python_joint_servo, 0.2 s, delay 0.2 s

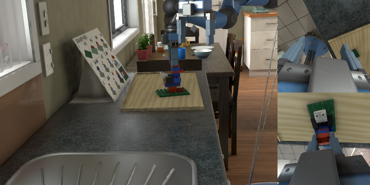R joints -11 26 83 0 -109 27, 577 -121 1041, 1 0 -100, -29 -96 -1, 30. L joints 1 50 65 0 -115 23, 686 222 1176, 0 0 -100, 41 -91 0, 94. Torso joints 837. Base. Camera 1349 1270 1342, -39 -89 -26, -91 41 -6
right.servo_j([-0.186, 0.459, 1.454, 0.004, -1.908, 0.479])
right.gripper.move(0.030)
left.servo_j([0.010, 0.880, 1.126, -0.001, -2.006, 0.409])
left.gripper.move(0.094)
torso.move(0.837)
base.move(0.000, 0.000, 0.000)

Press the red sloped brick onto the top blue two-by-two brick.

right.servo_j([-0.185, 0.456, 1.435, 0.005, -1.888, 0.478])
right.gripper.move(0.000)
left.servo_j([0.010, 0.886, 1.113, -0.001, -2.000, 0.410])
